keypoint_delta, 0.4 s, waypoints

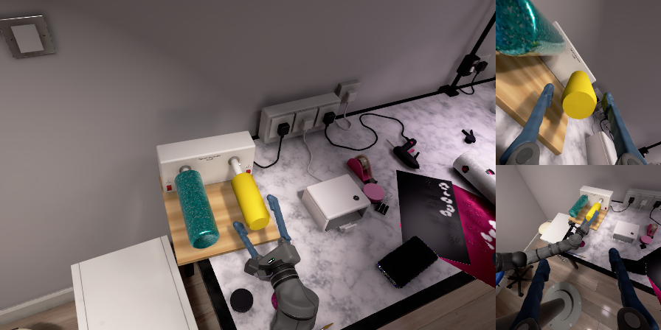R 372 447 186, -59 69 41, 56 0 83, 124. L 81 746 516, -34 0 94, 67 -71 24, 102. Camera 849, 6 74 67, 100 -8 0

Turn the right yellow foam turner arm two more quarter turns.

R500500500 L529492424496504499502497499
